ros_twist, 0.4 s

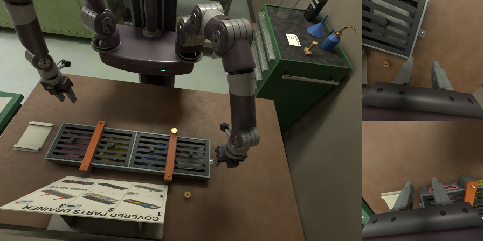R 288 -333 121, 1 1 -100, 1 100 1, 43. L 516 366 135, 0 0 -100, -15 99 0, 42. Base. Camera 770 166 812, -53 3 -85, -8 99 8

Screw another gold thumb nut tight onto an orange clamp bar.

right_twist: {linear: {x: -0.116, y: -0.186, z: -0.017}, angular: {x: 0.00, y: 0.00, z: 0.00}}
right_gripper: {position: 0.043}
left_twist: {linear: {x: 0.063, y: -0.054, z: -0.026}, angular: {x: 0.00, y: 0.00, z: 0.09}}
left_gripper: {position: 0.042}
cmd_vel: {linear: {x: 0.000, y: 0.000}, angular: {z: 0.000}}
